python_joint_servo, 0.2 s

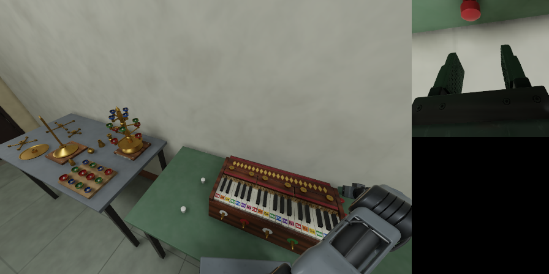R joints 57 64 66 56 28 94, 490 -528 94, 61 -22 -76, 31 95 -3, 54. Torso joints 472. Base. Camera 26 170 792, 78 4 -62, 5 -100 0
arm.servo_j([0.996, 1.110, 1.148, 0.981, 0.488, 1.649])
arm.gripper.move(0.054)
torso.move(0.472)
base.move(0.000, 0.000, 0.000)

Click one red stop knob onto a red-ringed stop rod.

arm.servo_j([1.001, 1.169, 1.103, 1.048, 0.473, 1.618])
